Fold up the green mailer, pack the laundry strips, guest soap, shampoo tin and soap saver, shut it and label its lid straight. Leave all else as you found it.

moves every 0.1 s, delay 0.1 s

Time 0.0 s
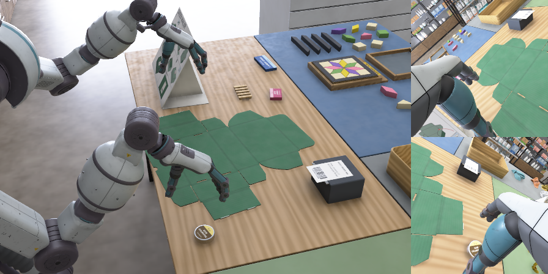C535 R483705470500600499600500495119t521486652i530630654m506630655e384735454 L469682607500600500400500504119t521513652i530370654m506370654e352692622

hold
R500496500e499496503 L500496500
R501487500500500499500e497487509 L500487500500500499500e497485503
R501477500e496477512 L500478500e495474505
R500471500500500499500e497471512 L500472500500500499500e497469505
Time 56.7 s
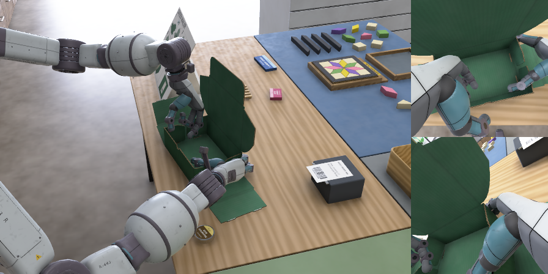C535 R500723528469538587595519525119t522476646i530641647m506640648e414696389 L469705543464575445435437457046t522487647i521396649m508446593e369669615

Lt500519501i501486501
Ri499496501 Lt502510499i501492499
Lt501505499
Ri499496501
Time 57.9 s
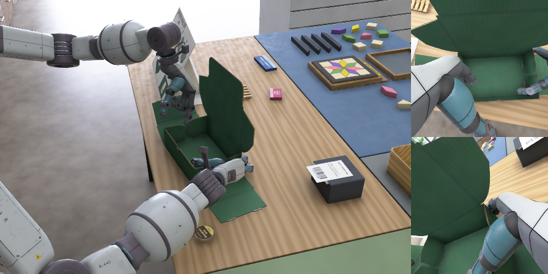C535 R500723528469538587595519525119t521477646i530639648m506640648e414696389 L465694554475574437445436447064t521498653i522382655m508446593e361666622

Rt493501499i499499501 L489480531498486502500t500489500i500510500
L489486532498486502500t500489500i500510500e479491517
L489491532499486502500t500489500i500511500
L490496533499485502500t500491500i500511500
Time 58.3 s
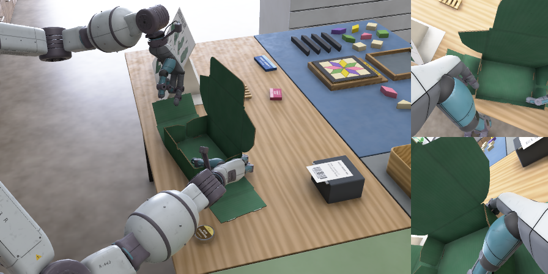C535 R500723528469538587595519525119t521477646i530641647m506640648e414696389 L459684569490571430461433437042t521483653i522397655m508446593e349662631

Rt492500499 L490502532498485502500t500491500i500511500
L491506532498486502500t500492500i500511500
Ri500497501 L492512532499486502500t500496499i500506499m500500499
Rt491501500 L492515533499485502500t500503500i500501500m500500499
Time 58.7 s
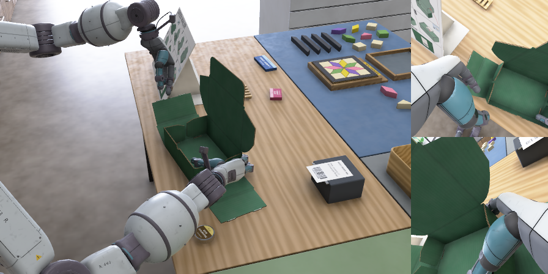C535 R500723527469538587595519525119t522476645i530641647m506640648e414696389 L455685582504569428477430432024t521473653i522411655m508446593e338662636

Ri500497501 L492520534499485502500t500501500i500502500m500499500
L492522535499486501500t500498500m500500501
L492524535498486501500t500496500
L492524535498485502500t501489499i502511498m500500498e475499506
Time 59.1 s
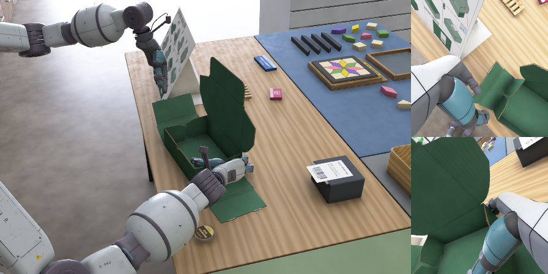C535 R500723527469538587595519525119t522476646i530640647m506640648e414696389 L452692595517568429492429430024t521474653i522412655m508445593e329662638

L492525534499485502500t500501500i500501500m500500499e477498506
Rt492502500 L493524533499485501500t500499500i500501500
L494528528499487501500t499503501i499495501m500500501
L495530523500490501500m500500501
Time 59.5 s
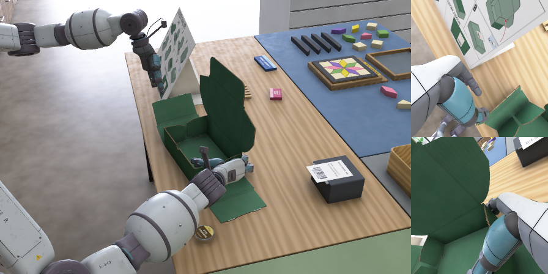C535 R500723527469538587595520525119t521476646i530640647m506640648e414696389 L448702610531566432509427433018t521470653i523416654m509446592e319662640

L499532512500494501500t500501500
L503530502499496500500
Rt492502500 L507524488
L511517478499499499500
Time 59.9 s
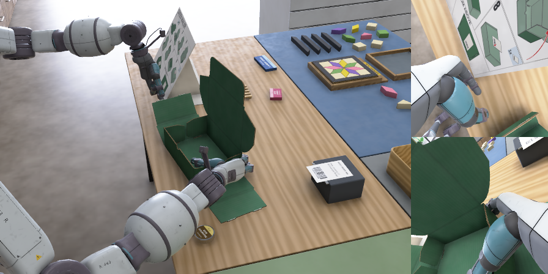C535 R500723528469538587595519525119t521476646i530640647m506640648e414696389 L447715616538565434516426435020t521470653i523414655m509446593e316666638

Ri499497502 L514513474498499499500
L515513474497499499500
L518506475497499499500
Ri499497501 L522497475497500499500e520507491
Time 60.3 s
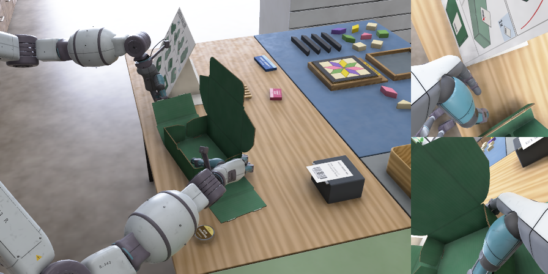C535 R501723527470538587595519525119t521476646i530640648m506640648e414696389 L453721606539563433516423438020t521470653i523414655m509446593e320672634

Rt493503500 L525492476497501498500e523504492
L524492476497501499500
L519492473498500500500
Ri500498501 L517490470
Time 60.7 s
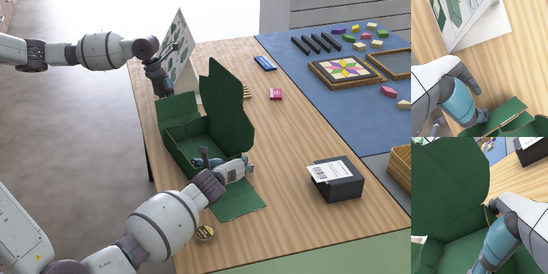C535 R500723527470538587595519525119t522477646i529639648m506640648e414696389 L462718595540559430514420441020t521470653i523414655m509446593e330675630

L514492468501500500500
L514494467502500501500t500500501
Rt493501499 L514496469504499502500
Rt493500499 L512498473506499503500
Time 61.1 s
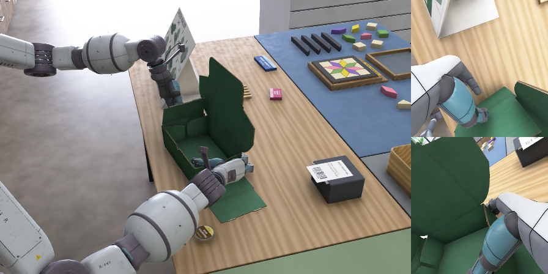C535 R500723527470538587595519525119t521477646i530640648m506640648e414696389 L470714581540560431515421440019t522469653i523414655m509446593e341678624

L509500479510499505500t500503501
L507502484515498507500
Ri500497501 L506504489517498507500t500502500e531490491
L505506492518498508500
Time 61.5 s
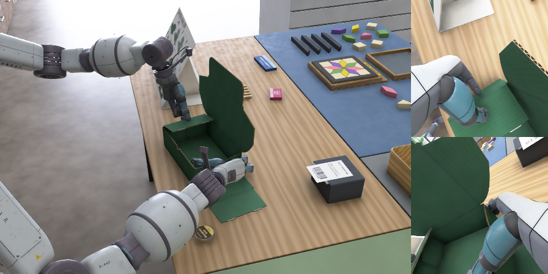C535 R500723527469538587595519525119t521476646i530640648m506640648e414696389 L473713573537573443522434429021t521471654i523414655m509446593e353676621

L504507494518497508500
Ri500498500 L504507493518497508500
Rt492500500 L504508494518497508500t501499500
L504509495518497508500
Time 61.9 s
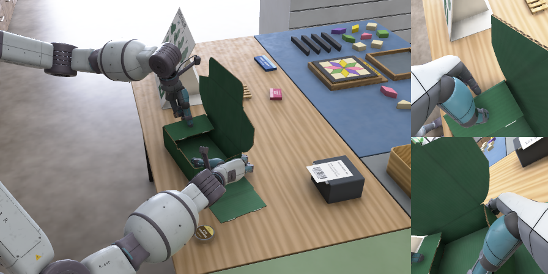C535 R500723527469538587595519525119t522476646i530639648m506640648e414696389 L474715572531587462530453417022t521472654i522414655m509446593e362673617

L504510495517497509500t501498499e530491483
L505509494517498509500t500497499e533479487
Rt493502500i500499501 L505510494518498508500e538462493
L504509496517498508500e540452494
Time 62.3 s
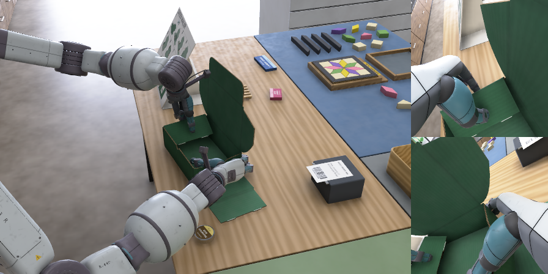C535 R500723527469538587595520525119t521475646i530639647m506640648e414696389 L474718570521597486537478410022t522471653i522413655m509446593e375668611

Rt493503500i500499501 L503509498511498506500i500504499e528466494
Lt501496500i501507499m500501499e511487496
Lm500500496
Lt501495499
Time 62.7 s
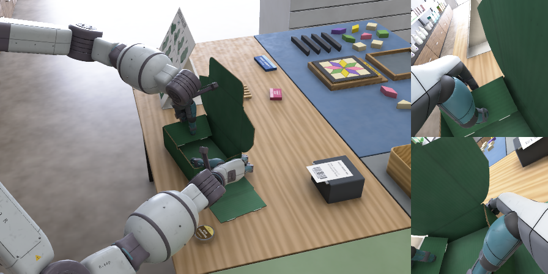C535 R500723527469538587595520525119t522476646i530640647m506640648e414696389 L475719570514599503540497409020t521470653i522414655m509445591e387654609

Lm500500496
Lm500500496
Lt500495499i500505499
Rt491502499 L498506497504497502500t500495500i500507499m500501499e511486496
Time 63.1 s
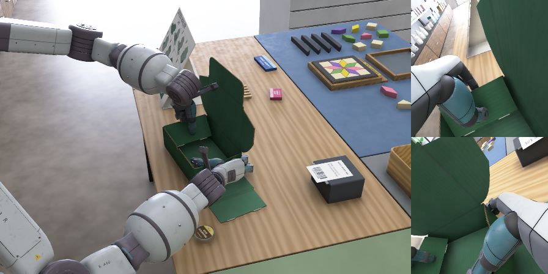C535 R500723527470538587595519525119t522476646i530640647m506640648e414696389 L475719570514599502540497409018t522468652i523415655m509444585e387654609

Ri499498501 L495507496507494503500t501494499i501509498e522470492
L496507496506494503500t500493499i501509498m500501502e518475492
Lt500492498i501510498e508491495
Lt500492498
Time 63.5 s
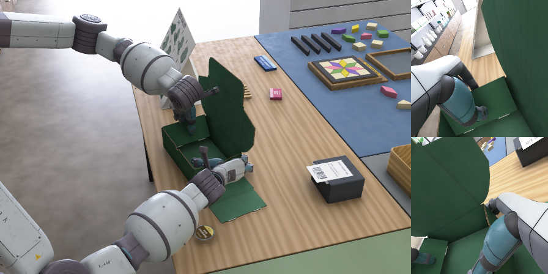C535 R500723527470538587595519525119t521477646i529640648m506640648e414696389 L473720570511599511546504411014t522466652i523417654m509445584e393645607

Rt492501500 Lt500492499i501511498
L500506499t501492498i502512497
Ri500499501 L500506499t500492499i502514497m500500501
Rt493501500 L499506501500500500500t500491498i502515496
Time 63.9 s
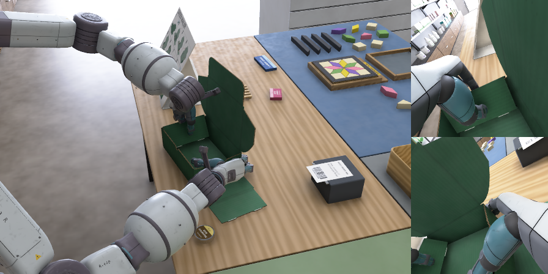C535 R500723527470538587595519525119t521477646i529640648m506640648e414696389 L473720570510599511546505411009t522462652i523418654m509445584e393645607

L498506502t500491498i502516496
Lt501490498i503517496m500500501
Ri500497501 Lt501490497m500499500
Lt501489497i503516495
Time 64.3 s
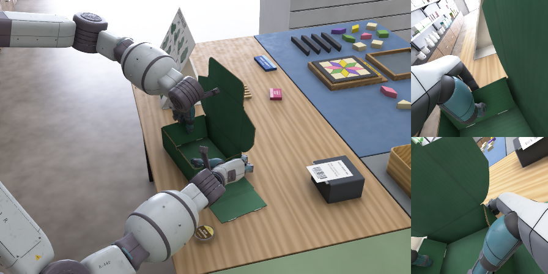C535 R500723527470538587595519525119t521476646i530641648m506640648e414696389 L472720571510599511546506412003t522458651i524423654m509446584e393645608

Rt494501499 Lt501489497i502518494
Li502518494
L501506499502500501500t501489497i503519494m500501500e506495496
Rt493501500i501498500 L500507501506499504500t501489496i503520493m500500499e514485490
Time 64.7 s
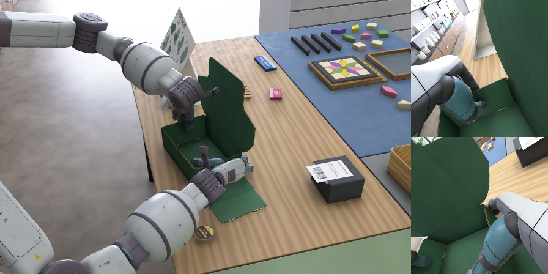C535 R500723527470538587595519525119t522476646i530640648m506640648e414696389 L472720571510599512547506412000t522455651i524424654m509445583e393645608

L500507502506499504500t501487495e514485489
Lt501484495i502520493
L500507501501500501500t502483495m500500499
Lt502482494i504521492
